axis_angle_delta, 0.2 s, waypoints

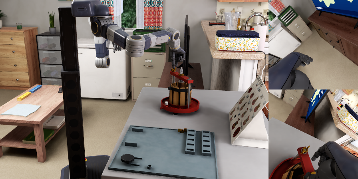R 518 -190 271, 1 0 -100, 60 80 1, 21, tips 15 22 124, 15 72 126, 7 44 74, -10 40 66, -22 39 59. L 238 449 255, 0 -9 -100, -48 -87 8, 96, tips 15 12 123, 21 -106 124, 4 -106 125, -13 -107 122, -28 -104 102. Base. Camera -34 -1899 715, 16 93 -32, 98 -17 -1

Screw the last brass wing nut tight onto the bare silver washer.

right position: -0.7 -3.5 -0.7; rotation: 0.00 0.01 -1.00 9.5; gripper: 2.0; thumb: 0.0 0.1 0.0; index: 0.0 -0.1 0.0; middle: 0.0 0.0 0.0; ring: 0.0 0.0 0.0; little: 0.0 0.0 0.0
left position: 0.0 0.0 0.0
base: 0.0 0.0 0.0
